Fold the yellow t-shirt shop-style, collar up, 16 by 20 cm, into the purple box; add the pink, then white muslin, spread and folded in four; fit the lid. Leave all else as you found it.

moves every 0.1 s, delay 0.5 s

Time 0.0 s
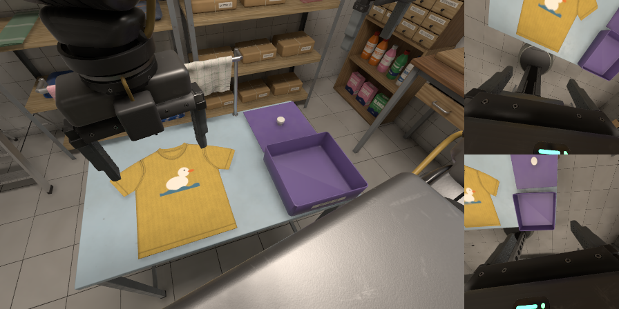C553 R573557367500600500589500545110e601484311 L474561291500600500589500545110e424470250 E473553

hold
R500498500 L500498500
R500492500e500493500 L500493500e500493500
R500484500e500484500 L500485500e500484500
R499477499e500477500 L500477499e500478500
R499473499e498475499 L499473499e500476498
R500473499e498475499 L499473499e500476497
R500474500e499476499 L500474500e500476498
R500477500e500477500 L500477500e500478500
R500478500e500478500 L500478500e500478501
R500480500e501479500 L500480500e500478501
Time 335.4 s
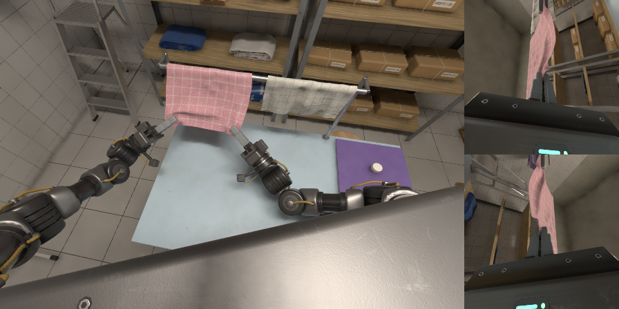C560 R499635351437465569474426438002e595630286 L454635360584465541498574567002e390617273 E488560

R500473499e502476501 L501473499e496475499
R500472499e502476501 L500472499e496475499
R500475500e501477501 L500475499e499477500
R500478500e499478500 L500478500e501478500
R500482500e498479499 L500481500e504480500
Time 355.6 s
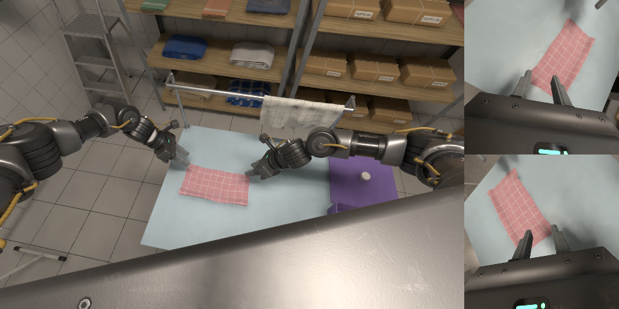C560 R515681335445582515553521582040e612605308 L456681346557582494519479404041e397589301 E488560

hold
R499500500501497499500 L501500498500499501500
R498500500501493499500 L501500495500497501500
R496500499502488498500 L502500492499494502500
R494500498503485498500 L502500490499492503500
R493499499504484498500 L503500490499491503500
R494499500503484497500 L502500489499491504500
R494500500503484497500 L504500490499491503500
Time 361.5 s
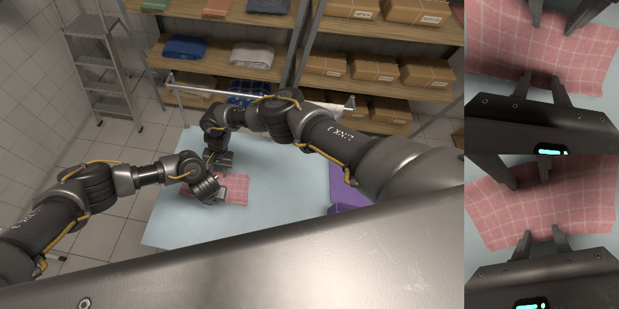C560 R485699338496598480402500519038e529594327 L481699316504598520598500481040e418613292 E488560

L499502501
hold
R501502500500500500497
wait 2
L499503501500500500490
hold
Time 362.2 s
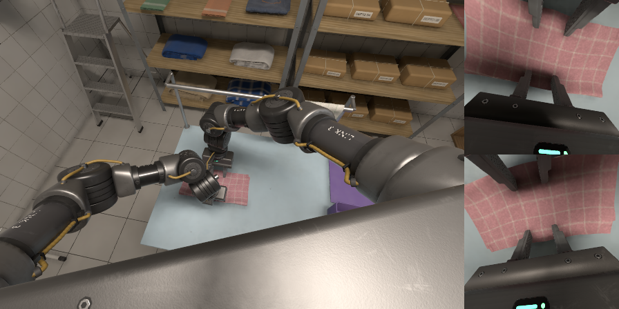C560 R485699338496598480402500519041e529594327 L481699316504598520598500481030e418613292 E488560

L499502500
hold
R500502500499500500503 L500503500500500500490
hold
R500502500500500500500
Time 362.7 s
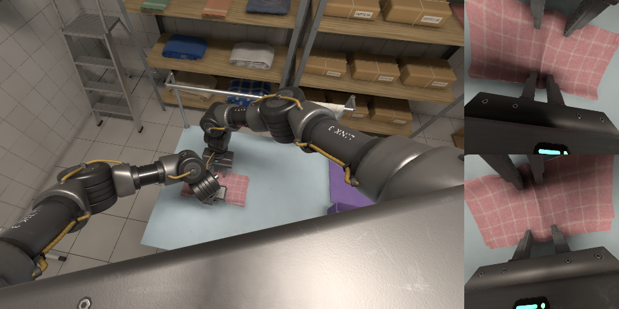C560 R485699338496598480402500519038e530594327 L481699316504598520598500481020e418613292 E488560

L499502500500500500497
R501502500500500500497 L499502500500500500495
hold
L500503500
hold
hold
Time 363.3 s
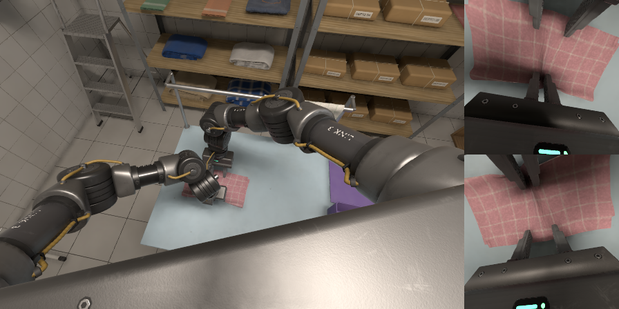C560 R485699338496598480402500518041e529594327 L481699316504598521598500481007e418613292 E488560

hold
L500502500
R500502500500500500503
hold
L500503500
R500502500500500500497
hold
L500502500
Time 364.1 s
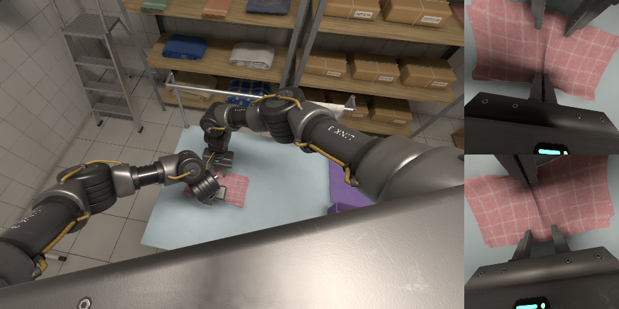C560 R485699338496598480402500518038e529594327 L481699316504598521598500481003e418613291 E488560

hold
L500503500
hold
hold
L500502500
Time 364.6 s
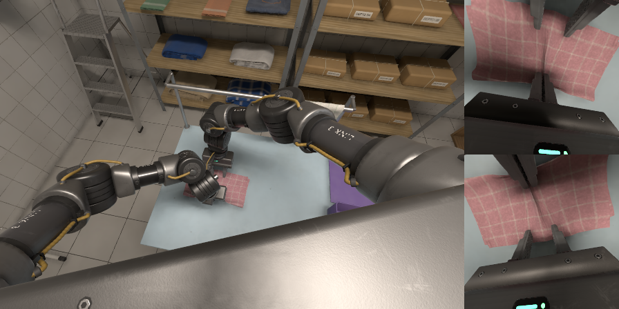C560 R485699338496598480402500518038e529594327 L481699316504598521598500481003e418613291 E488560

R501502500500500500503
L500503500
hold
R500502500500500500497
L500502500
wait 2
L500503500
hold
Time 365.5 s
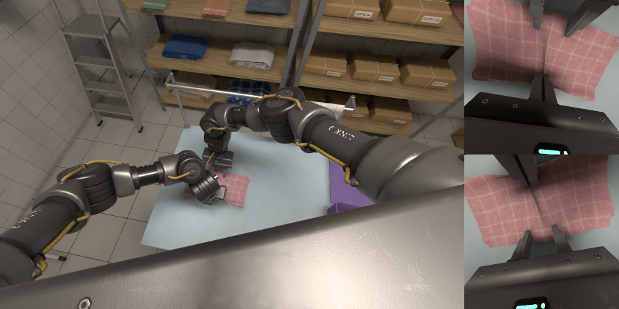C560 R485699338496598480402500518041e530594327 L481699316504598521598500481003e418613291 E488560

hold
R501502500499501500503 L500502500
hold
R501502500500500500500 L500503500
R500502500500500500497
R500502500500500500500
L500502500
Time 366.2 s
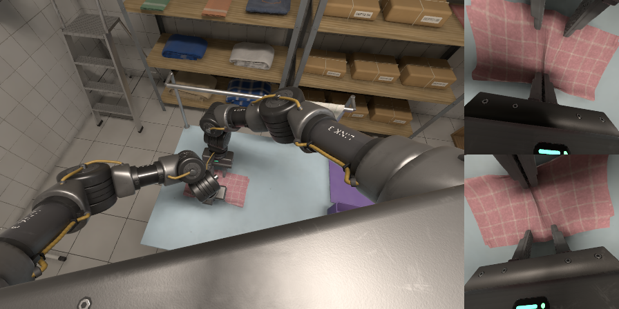C560 R485699338496598480402500519038e529594327 L481699316504598521598500481003e418613291 E488560

hold
L500503500
hold
hold
R501502500500500500503 L500502500
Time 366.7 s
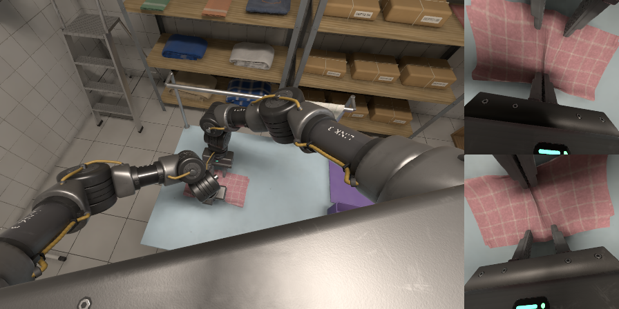C560 R485699338496598480402500519038e529594327 L481699316504598521598500481003e418613291 E488560

hold
L500503500
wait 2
L500502500
hold
L500503500
hold
R500502500500500500497
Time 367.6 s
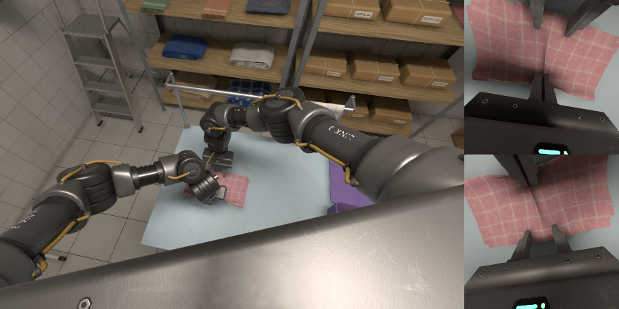C560 R485699338496598480402500519041e530594327 L481699316504598521598500481003e418613291 E488560

R500502500500500500490 L500502500
R500502500500500500497
R501502500500500500507 L500503500
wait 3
R500503500499500500490
hold
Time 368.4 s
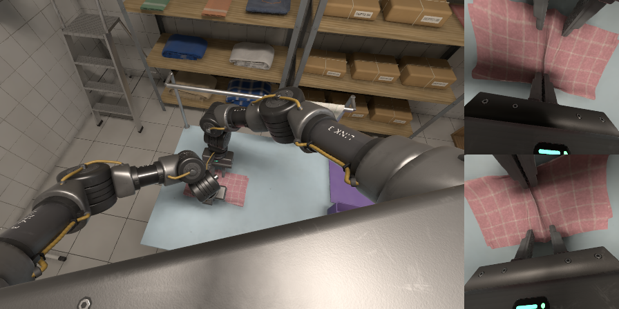C560 R485699338496598480402500518040e529594327 L481699316504598521598500481003e418613291 E488560

hold
hold
R501503499500500500490
hold
R501502500
hold
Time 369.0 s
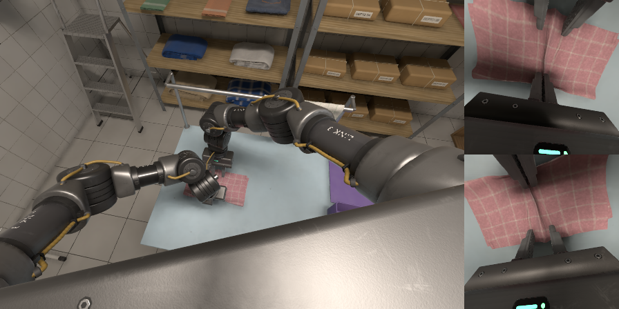C560 R485699338496598480402500518030e529594327 L481699316504598521598500481003e418613291 E488560

hold
R500503500
hold
hold
hold
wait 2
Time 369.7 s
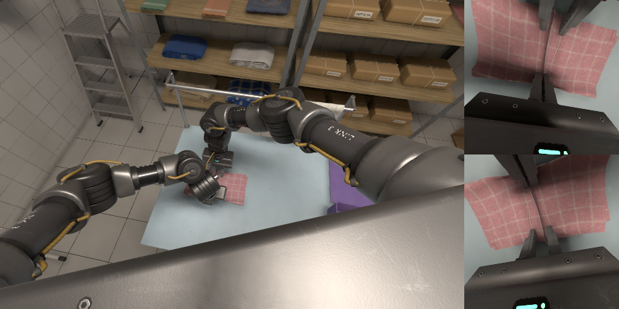C560 R485699338496598480402500518020e529594327 L481699316504598521598500481003e418613291 E488560

hold
R501502500
hold
R500503500
hold
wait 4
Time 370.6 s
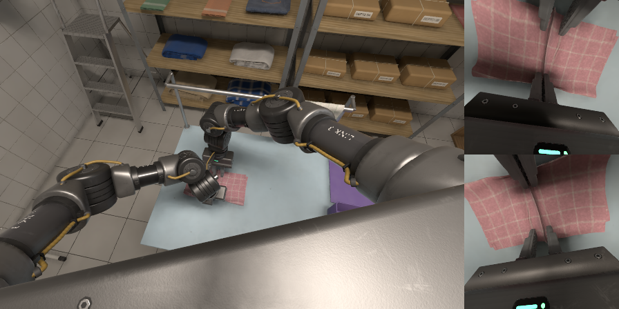C560 R485699338496598480402500518020e529594327 L481699316504598521598500481003e418613291 E488560

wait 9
R501502500
hold
R500503500
hold
hold
hold
hold
hold
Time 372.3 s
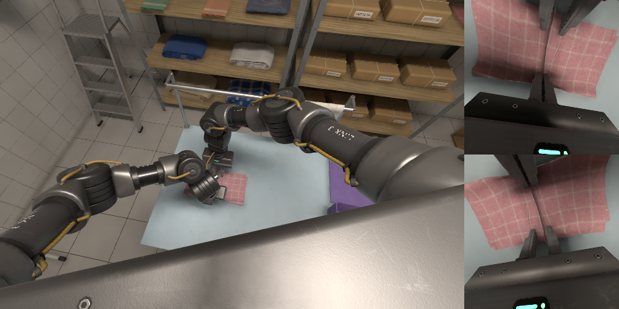C560 R485699338496598480402500518020e529594327 L481699316504598521598500481003e418613291 E488560

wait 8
R501502500
hold
R500503500
hold
hold
R500503500500500500490
hold
hold
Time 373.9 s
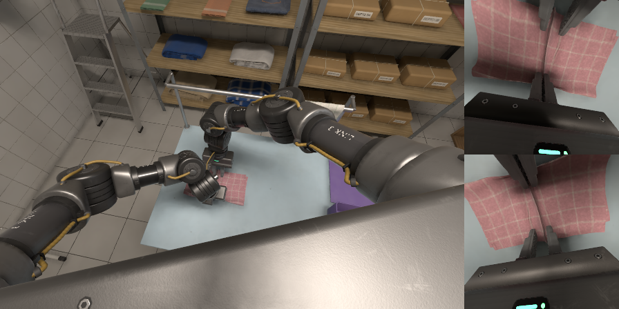C560 R485699338496598480402500518020e529594327 L481699316504598521598500481003e418613291 E488560

hold
R501502499500500500494
R501502499500500500494
R501503500
hold
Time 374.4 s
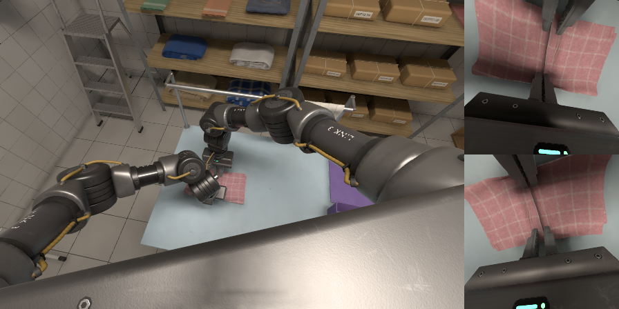C560 R485699338496598480402500518011e529594327 L481699316504598521598500481003e418613291 E488560

hold
hold
hold
hold
hold
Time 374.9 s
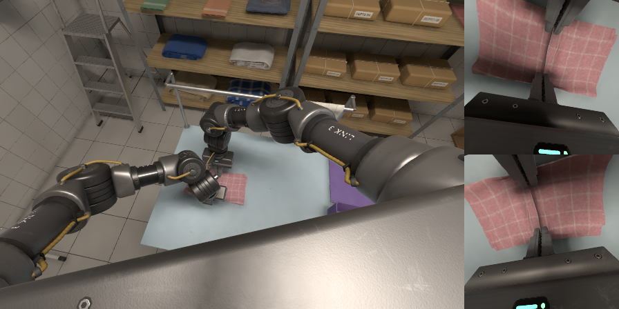C560 R485699338496598480402500518003e529594327 L481699316504598521598500481003e418613291 E488560

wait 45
L500502500499500500500
R501502500 L500501499
R501501500 L499499499499500500495
R501500500499501500500
R501499500 L499498500
R501499500 L500497500
hold
hold
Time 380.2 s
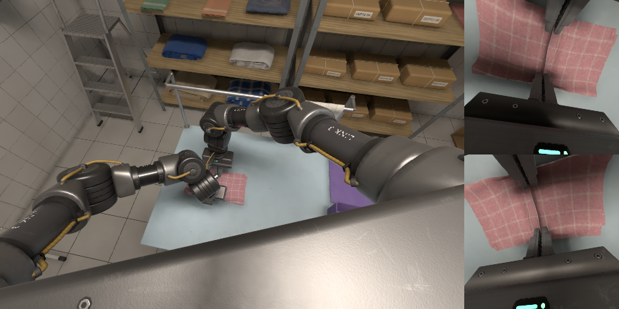C560 R485699338496598480402500518003e530594327 L481699316504598520598500481002e418613291 E488560

hold
R500499500
R500497500 L500498499
R501494500 L500495499
R501491500500501500500 L500491500500501500500
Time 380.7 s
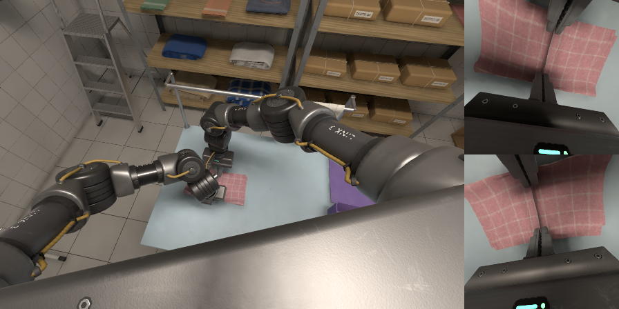C560 R485699338496598479402500519003e530594327 L481698316504598520598500481002e418613291 E488560

R501488500 L499488500
R500487500500501500500 L499487500500501500500
R500487500500501500500 L499487500500501500500
R500487500500502500500 L499488500500502500500
R501488500 L499488500
R501491500500501500500 L500491500
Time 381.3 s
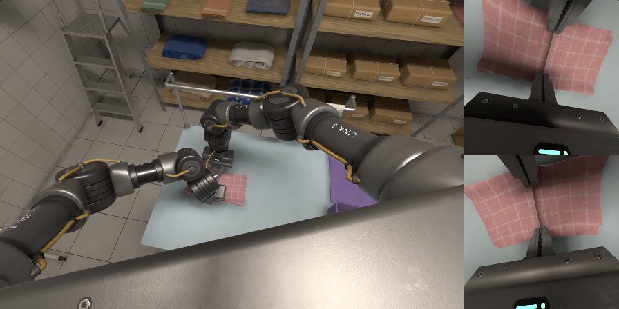C560 R485696338496598479402500520003e532592329 L481696316504598520598500480002e417612292 E488560

R500494500 L500493500
R500497500
L500499500499500500500
hold
hold
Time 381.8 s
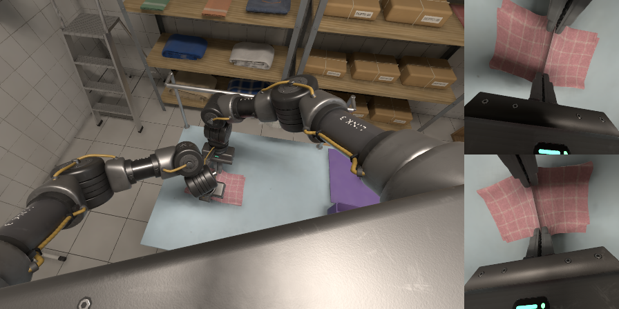C560 R485689338495598479402500522003e536588332 L480689316505598520598499478002e416610294 E488560

hold
R500495500500501500500 L500495499500501500500e499494505
R500490500 L499490499e499488509
R501484500500502499500 L499484500500502500500e498482513
R501481500500503500500 L499481500500503500500e498479515
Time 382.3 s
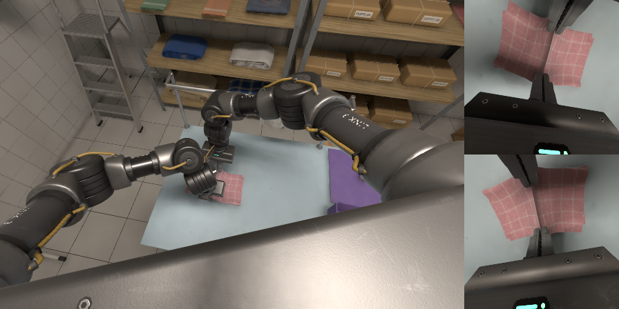C560 R485688338495598479403500522003e536588332 L480688316505598519598499478002e417610294 E488560

R501478500500504500500 L499478501500504500500e497475517
R501478499500504500500 L498478500500504500500e497473517
R501477500500504500500 L498478500500504500500e498471517
R502479499500504500500 L498479500501504500500e498471516
R501478500500505500500 L498478501501505500500e499469516
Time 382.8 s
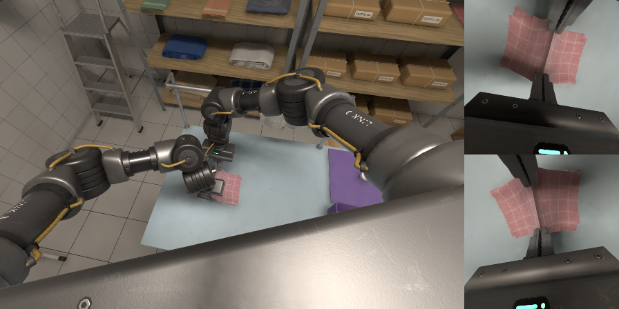C560 R486683338495598480403500525003e539585334 L480683316506598520597499476002e416603298 E488560

R501478500500505500500 L497478501501505500500e499468515
R501478499500506500500 L497478501501505501500e500467514
R502478499500506501500 L497478501501506501500e501468512
R502478500501507501500e512485506 L497478502502506501500e500467511
R502479499501507502500e511482507 L496479502502507501500e498472508
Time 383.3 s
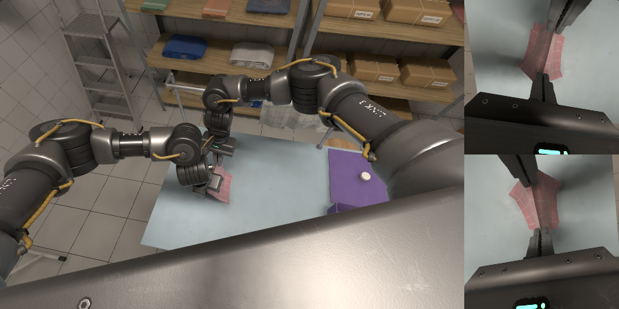C560 R486672338493598480405500532003e544579338 L479672316508598521595499469002e415589307 E488560

R501478499501508502500e512483506 L496478502502507501500e496476506
R501479499500508502500 L496478502503507501500e496475506
R501478500501509502500 L496478502503508501500e498470506
R502479499501509502500 L496479502503508501500e498473504
R502484499501507502500 L497484502503506501500e497483502
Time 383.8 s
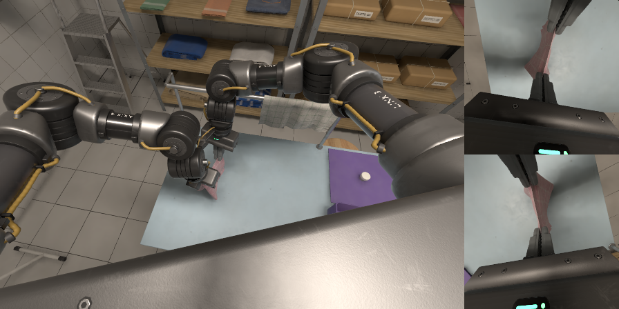C560 R487661337490598483410498543003e550573341 L477661317509597523591502459002e415573312 E488560

R501489499500505501500 L497489501502504501500e497490501
R500495500 L498495501e499494501
R500498500500501500500 L499498500500501500500
R500500500 L500500500
hold
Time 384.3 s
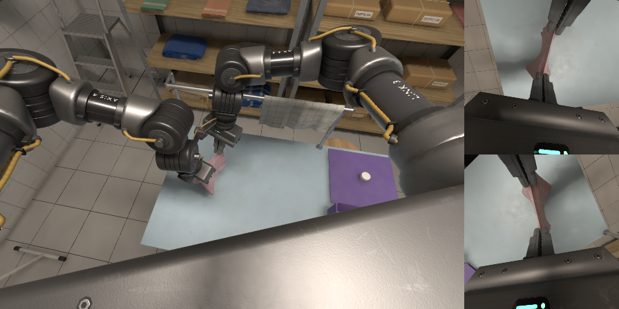C560 R487650337484598486417494555003e557568342 L475650318510596527585505448002e413561315 E488560

hold
hold
R500500500
hold
hold
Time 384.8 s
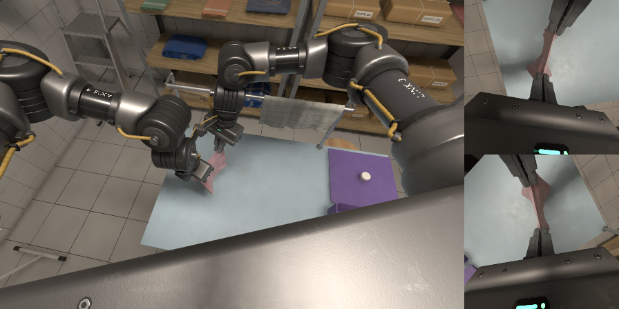C560 R488649337483598486418494557003e558567342 L475649319511596527584506446002e413559315 E488560

hold
hold
hold
hold
hold
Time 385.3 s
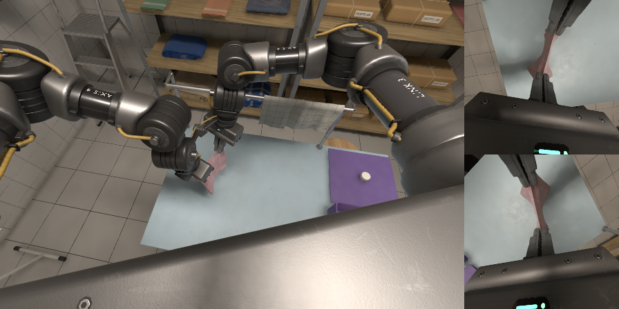C560 R488649337483598486418494557003e558567342 L475649319511596527584506446002e413560315 E488560

hold
hold
hold
B500500495
B500500487
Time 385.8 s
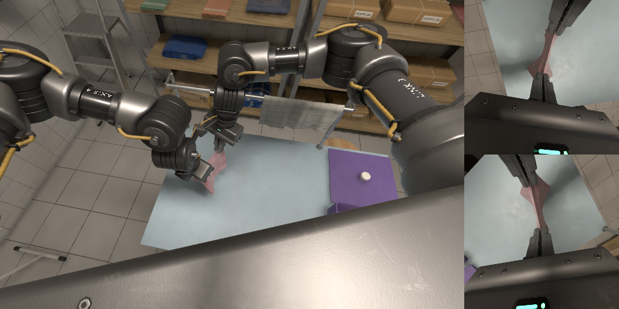C560 R488649337483598486418494557003e558567342 L475649319511596527584506446002e413560315 E488560

B500500478
B500500470
R502500500 L502500500 B500500462
R502500500 B500500454
B500500448
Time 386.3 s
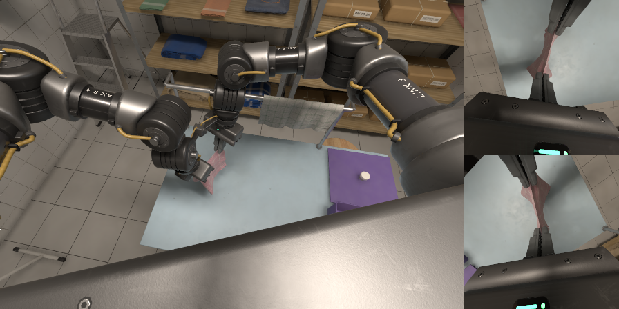C560 R488649337483598486418494557003e558567343 L475649319511596527584506446002e413560315 E488560

B500500441
B500500435
R501500500 B500500430
L501500500 B500500425
B500500423
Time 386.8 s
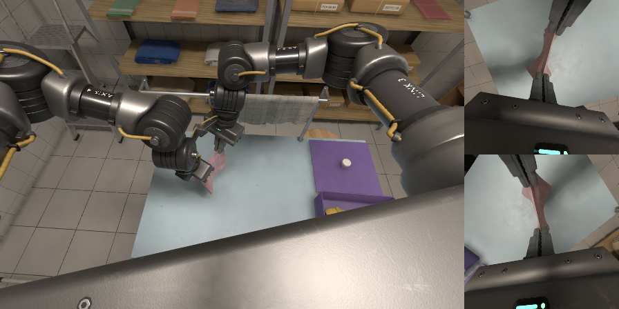C560 R488649337483598486418494557003e558567342 L475649319511596527584506446002e413560315 E488560

R501499500 B500500419
B500500417
B500500415
B500500414
L501499499 B500500414
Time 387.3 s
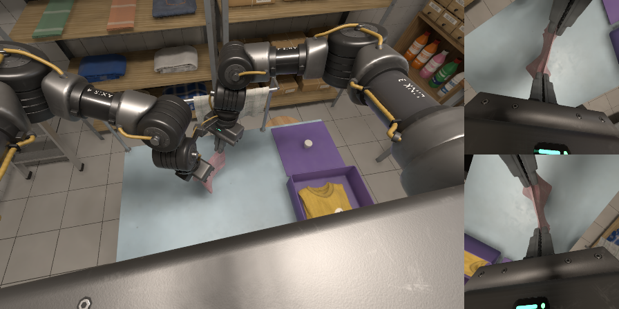C560 R488649337483598486418494557003e558567342 L475649319511596527584506446002e413560315 E488560

B500500416
B500500419
R500500499 B500500422
B500500425
B500500428
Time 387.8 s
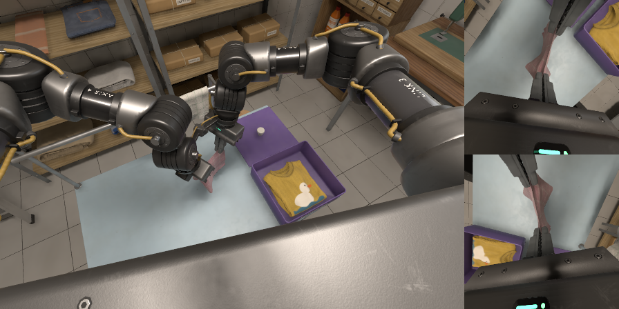C560 R488649337483598486418494557003e558567342 L475649319511596527584506446002e413560315 E488560

L499500499 B500500434
B500500441
B500500447
B500500453
B500500460
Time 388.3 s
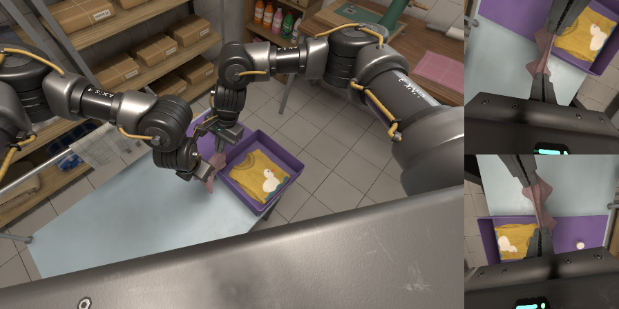C560 R488649337483598486418494557003e558567342 L475649319511596527584506446002e414560315 E488560

R499500500 B500500469
L499500500 B500500478
B500500485
R498499500 L498500499
hold
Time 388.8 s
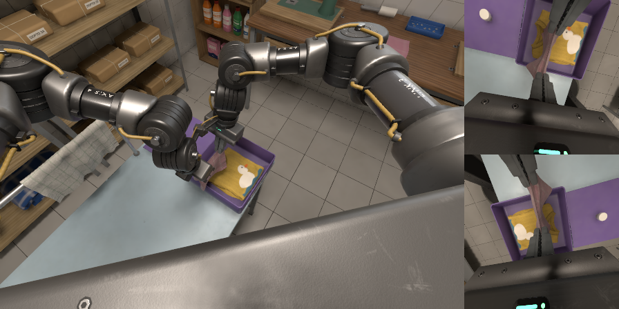C560 R488649337483598486418494557003e558567342 L475649319511596527584506446002e413560315 E488560

hold
hold
hold
hold
hold
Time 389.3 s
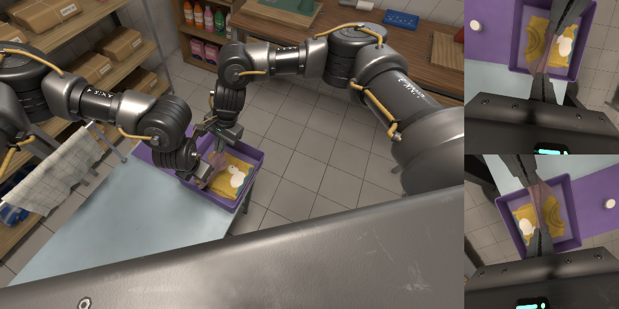C560 R488649337483598486418494557003e558567342 L475649319511596527584506446002e413560315 E488560

hold
hold
hold
hold
hold
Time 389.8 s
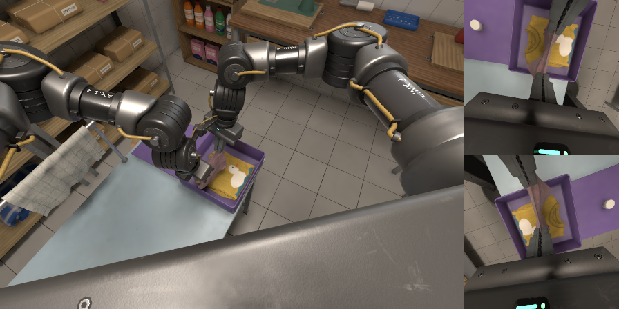C560 R488649337483598486418494557003e558567342 L475649319511596527584506446002e413560315 E488560

hold
hold
hold
R498500504 L499500503
R497500508501499501500 L497500507501499501500
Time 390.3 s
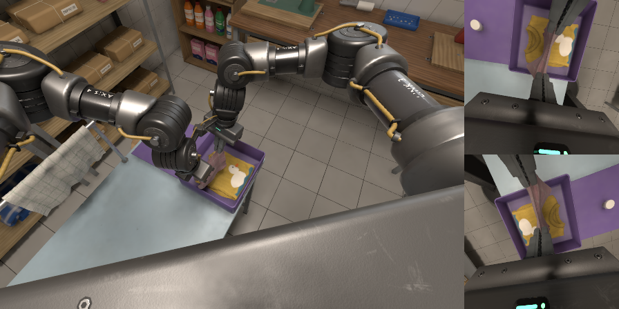C560 R488649337483598486418494557003e558567342 L475649319511596527584506446002e413560315 E488560

R495500513502499503500 L495500513502498502500
R494500517502499503500 L494500516503497503500
R493500519502499503500 L494499518503497503500
R491500519502499503500 L493499517502497504500
R490500519503499504500 L491500517502497504500
R490500519503499504500 L490500517502497504500
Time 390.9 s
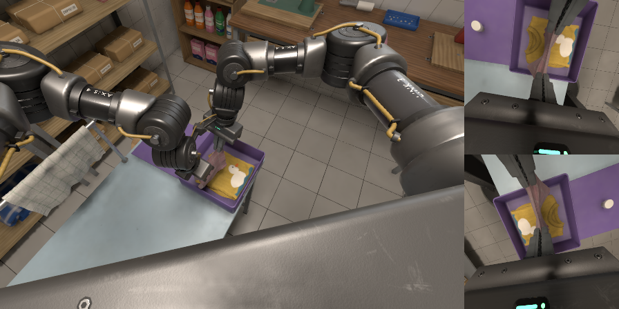C560 R487649339482598487418493556003e558567343 L474649321510595528585507447002e413559315 E488560

R490501518503500504500 L490501517502498504500
R489502518502500503500 L490502517502498504500
R488503517502500503500 L489503516502498503500
R488505516502500503500 L488505515501498503500
R489507515502501503500 L488507515501498504500e500500501
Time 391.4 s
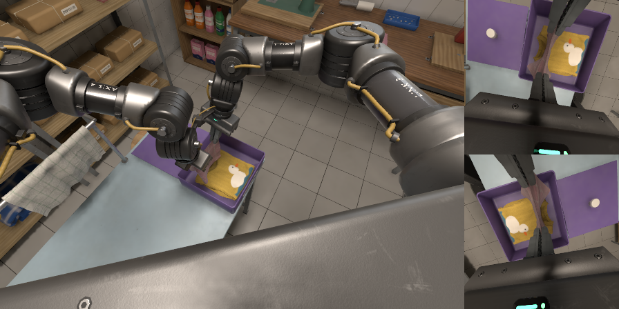C560 R482649349477597490417485554003e556567342 L471649329502595532587514452002e414558315 E488560

R488508515503501503500 L489509514501498504500e503501501
R490511514503500504500 L490510513501498504500
R491513511503500504500 L491513510500499504500
R495516507502501503500 L495516506500499505500
R499518502502501503500 L499518501500499505500
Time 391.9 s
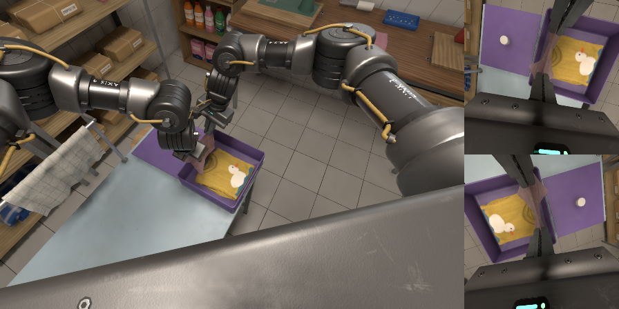C560 R477651357471595493418479554003e551568342 L465651338496594535587521456002e414559315 E488560

R503519499 L503519498499499504500
R505519498501500502500 L504519497499500503500
R506518497 L506518496
R508517495501501501500 L508517495500500501500
R511514494 L511515493
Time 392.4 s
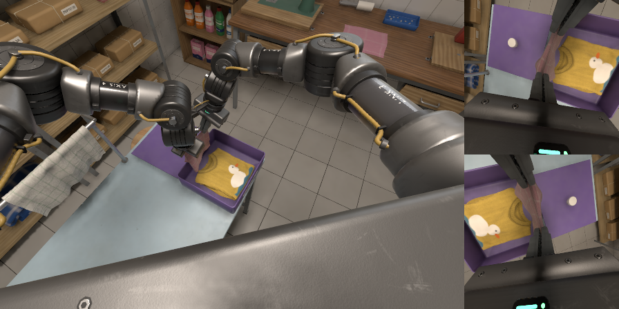C560 R473657363466594497420473554003e550573340 L461657343488593535586527458002e418563315 E488560

R514511492 L514512492
R516510491 L516509491
R516509491 L516508491
R516509492 L516509491e517507499
R515509491 L515510491e517506499
